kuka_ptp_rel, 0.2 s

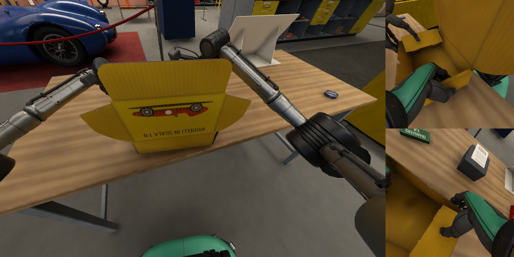R joints 76 25 -48 86 52 -98 38, 593 -98 853, -34 3 -94, 94 10 -34, 65, tips 15 7 125, 21 88 125, 4 87 125, -13 87 122, -27 88 110. L joints 81 29 -64 65 109 -101 -48, 504 113 814, -51 12 -85, 10 99 8, 6, tips 18 -36 124, 21 -56 123, 4 -58 123, -12 -55 120, -28 -58 109. Torso joints 156. Base. Head -9 35. Camera 187 -14 1192, 64 -12 -76, -15 -99 4

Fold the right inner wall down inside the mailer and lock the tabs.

R: PTP_REL {A1 0.05, A2 -0.07, A3 -0.02, A4 -0.18, A5 -0.01, A6 0.04, A7 -0.07}
R: GRIP(62.4)
R: SET_index({index_x 0.3, index_y -1.3, index_z -0.1})
L: PTP_REL {A1 -0.32, A2 -0.21, A3 -0.09, A4 -0.40, A5 -0.25, A6 0.22, A7 -0.44}
L: GRIP(0.0)
L: SET_thumb({thumb_x -0.6, thumb_y 4.8, thumb_z 1.9})
L: SET_index({index_x 0.0, index_y -1.2, index_z 0.6})
L: SET_middle({middle_x 0.0, middle_y -1.7, middle_z 0.6})
L: SET_ring({ring_x 0.0, ring_y -0.9, ring_z 1.0})
